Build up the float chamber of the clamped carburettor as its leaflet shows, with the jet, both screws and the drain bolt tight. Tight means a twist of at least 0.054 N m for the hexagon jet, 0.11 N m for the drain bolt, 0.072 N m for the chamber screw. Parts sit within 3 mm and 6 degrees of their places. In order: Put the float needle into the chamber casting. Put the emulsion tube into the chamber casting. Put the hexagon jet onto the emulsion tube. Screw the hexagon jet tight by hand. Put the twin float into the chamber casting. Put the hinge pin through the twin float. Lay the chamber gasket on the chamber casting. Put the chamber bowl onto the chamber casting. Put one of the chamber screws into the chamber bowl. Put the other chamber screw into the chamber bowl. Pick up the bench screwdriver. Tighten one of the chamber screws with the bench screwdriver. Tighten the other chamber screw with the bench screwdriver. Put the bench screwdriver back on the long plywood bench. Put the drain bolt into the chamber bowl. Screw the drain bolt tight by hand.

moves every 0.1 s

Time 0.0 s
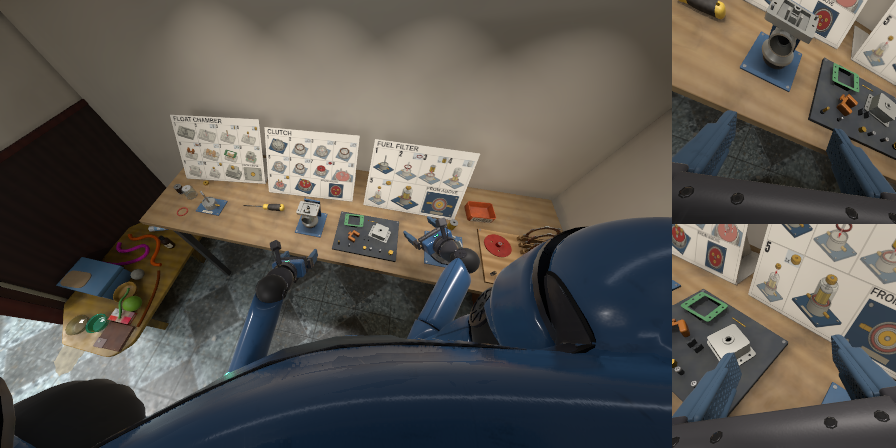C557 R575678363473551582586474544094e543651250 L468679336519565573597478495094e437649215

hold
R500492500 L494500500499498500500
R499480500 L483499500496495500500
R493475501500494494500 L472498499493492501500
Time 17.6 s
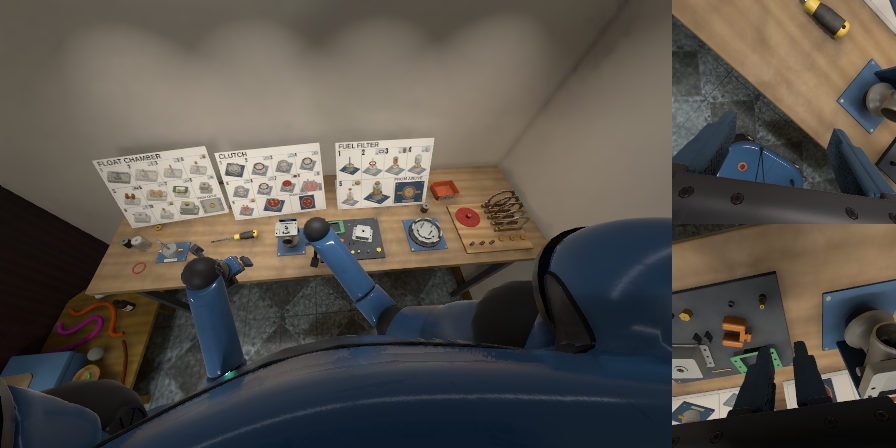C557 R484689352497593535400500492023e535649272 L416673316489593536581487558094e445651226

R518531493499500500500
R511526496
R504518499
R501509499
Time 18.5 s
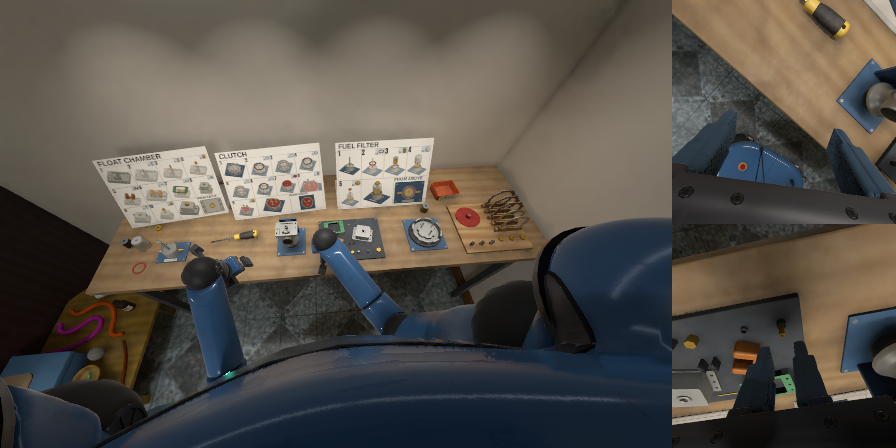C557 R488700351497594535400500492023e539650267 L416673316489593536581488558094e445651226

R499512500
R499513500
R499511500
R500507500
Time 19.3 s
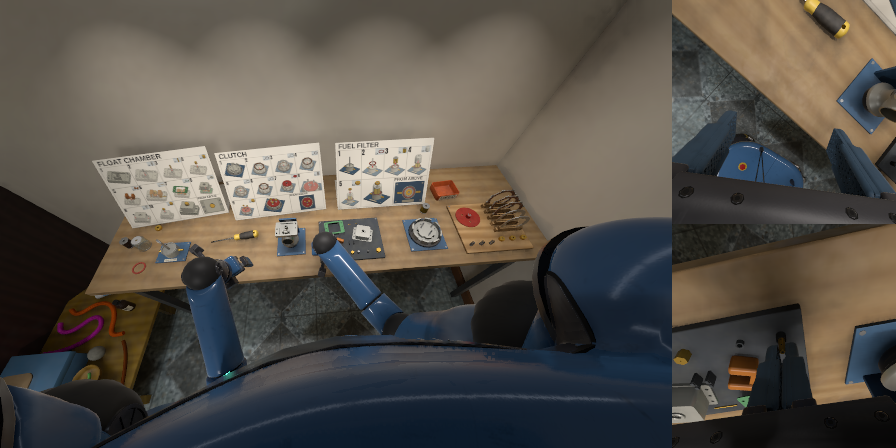C557 R488705351497594535400500493006e539650267 L416673316489593536581488558094e445651226

R500500500
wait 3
R500494500
R500487500
R499481501
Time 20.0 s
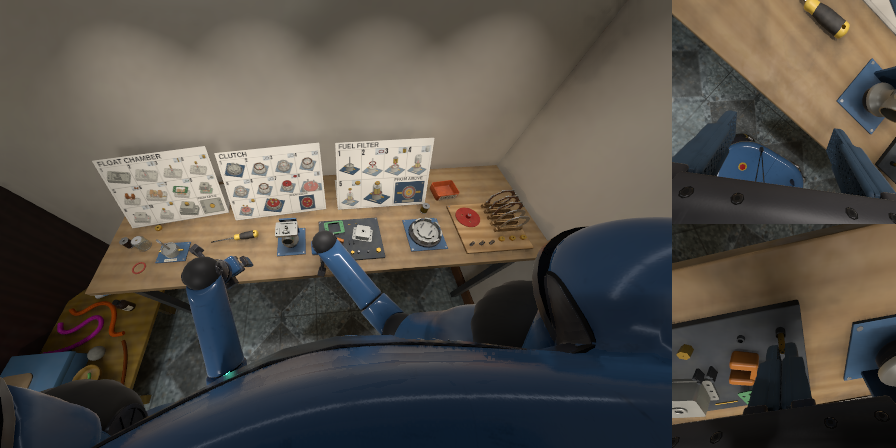C557 R488703351497594535400500493005e539650267 L416673316489593535581488558094e445651225

R496476502
R491469504
R485463506
R477462510
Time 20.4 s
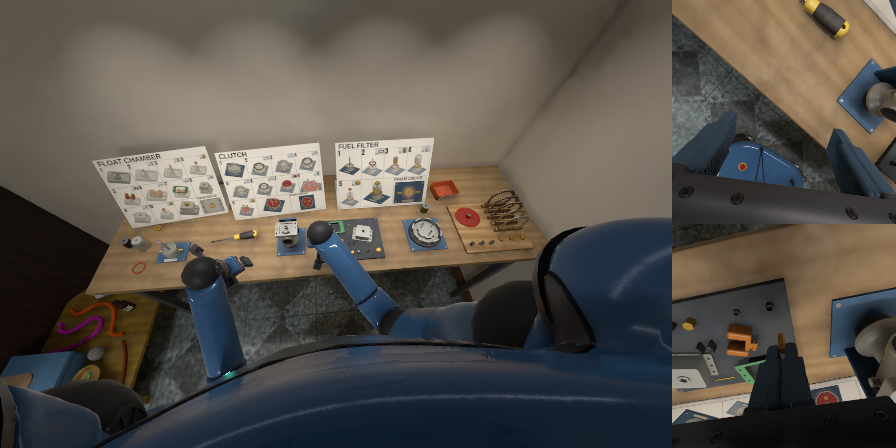C557 R484689352497594535400499493005e535649271 L416673316489593536581488558094e445651226

R471464512
R467468514
R465472515
R462475516500499500500
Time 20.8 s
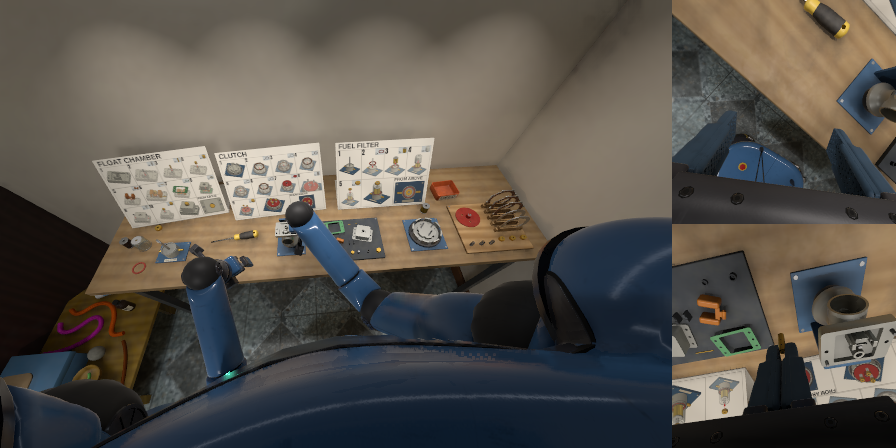C557 R470675358497594535400500493005e524644282 L416673316489593535581488558094e445651225

R460479517
R461487516
R466495514500500500500
R477504510
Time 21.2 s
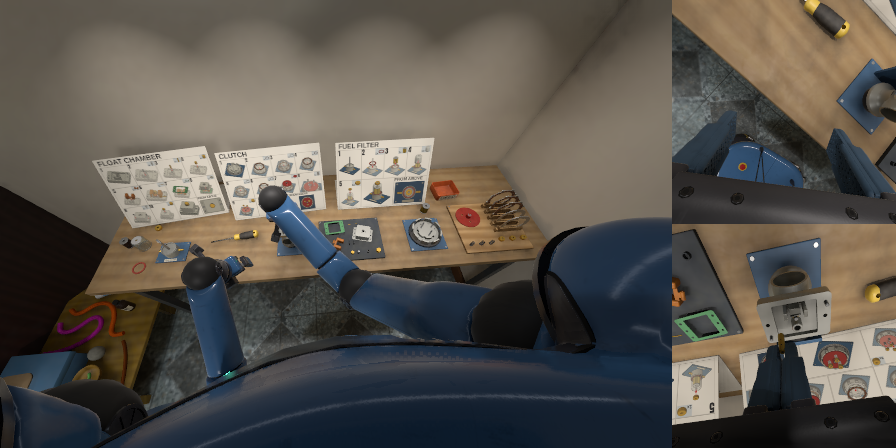C557 R453669365498594534400500493005e510635292 L416673316489593535581488558094e445651225

R488510505
R496508502
hold
hold
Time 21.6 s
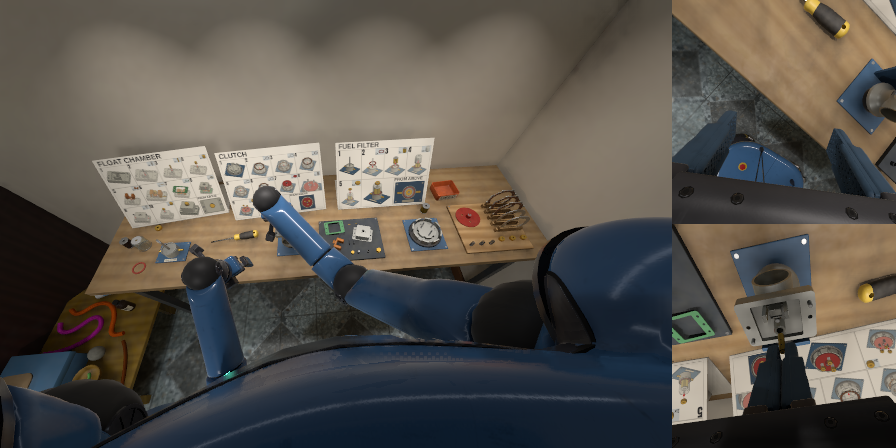C557 R450672367497594535400500492005e508633293 L416673316489593535581488558094e445651225

hold
hold
R500502500
R500504499
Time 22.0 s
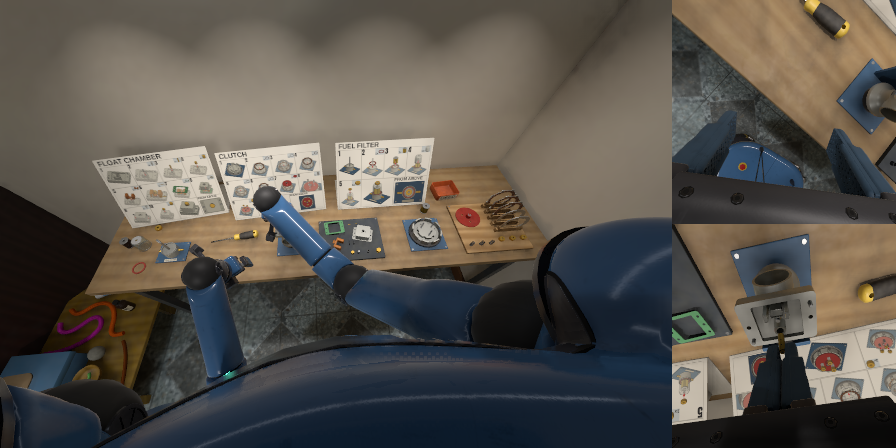C557 R450673367497594535400500492005e509634293 L416673316489593535581488558094e445651226

R501505499
R501505500
R500504500
R500504500
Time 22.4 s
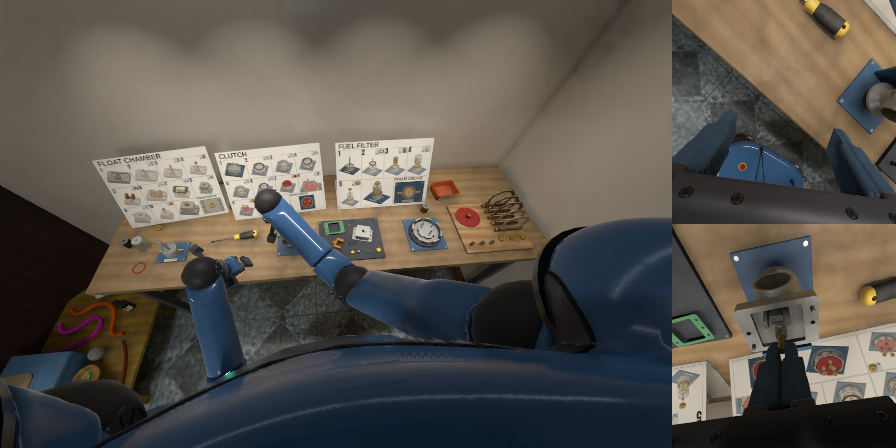C557 R450675367497594535400500492005e509634293 L416673316489593536581488558094e445651226

R500505500
R500505500
R500504500
R500503500
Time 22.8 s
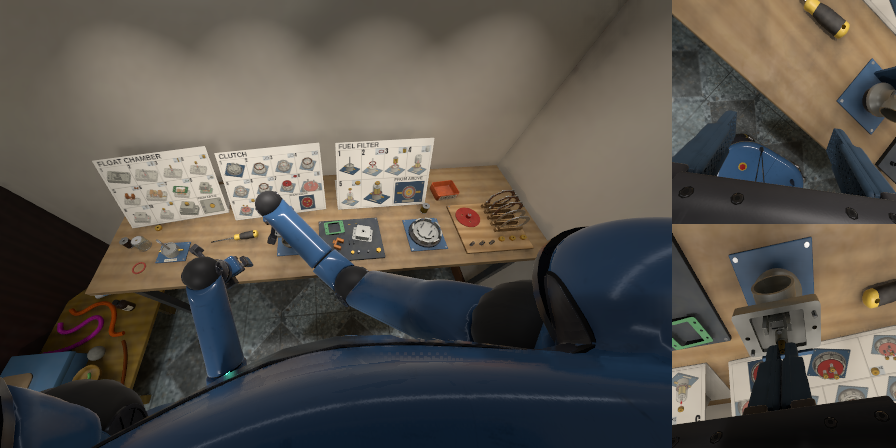C557 R450677367498594535400500492005e509634292 L416673316489593535581488558094e445651225

R500502500
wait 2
R500500499500500500515
R500500499500500500509
hold
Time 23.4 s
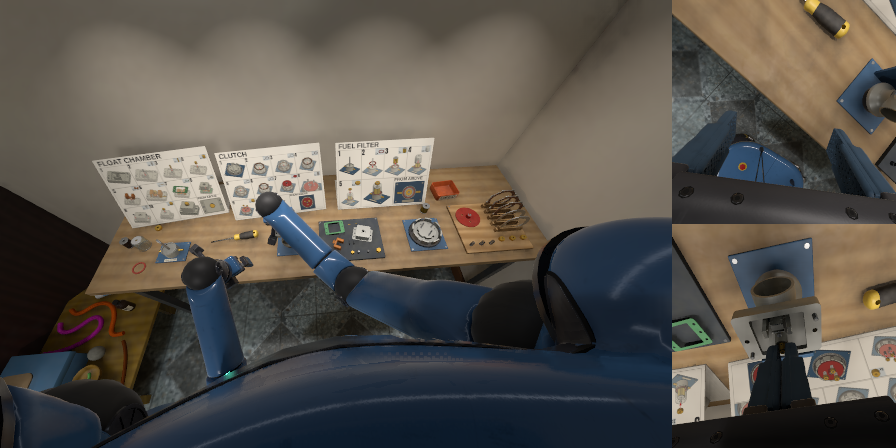C557 R450678367497594535400500492005e509634292 L416673316489593535581488558094e445651226

hold
hold
hold
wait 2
R502490500500497500500
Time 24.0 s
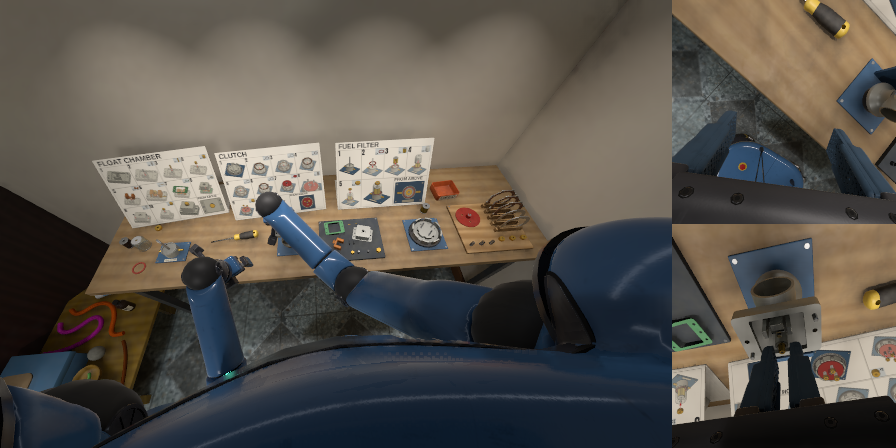C557 R450678367497594535400500492014e509634292 L416673316489593535581488558094e445651226

R504483499499492500500
R510486497498483500500
R517493495499475500504
R525500493500471501500
